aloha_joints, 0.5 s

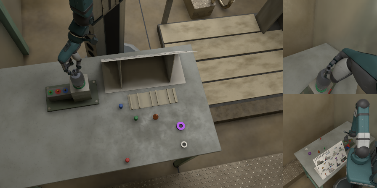R joints 79 41 137 -42 38, 174 -434 253, 40 -14 -91, -32 -95 0, 4, tips 16 33 123, 16 59 125, 7 45 62. Torso joints 921. Base. Camera 647 -678 1296, -18 32 -93, 75 65 8
[1.387, 0.710, 2.399, -0.731, 0.658, 0.04, 0.016, 0.033, 0.123, 0.016, 0.059, 0.125, 0.007, 0.045, 0.062, 0.921, 0.000, 0.000, 0.000]

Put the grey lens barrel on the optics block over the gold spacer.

[1.388, 0.742, 2.387, -0.743, 0.656, 0.00, 0.017, 0.048, 0.118, 0.018, 0.044, 0.119, 0.007, 0.045, 0.062, 0.921, 0.000, 0.000, 0.000]
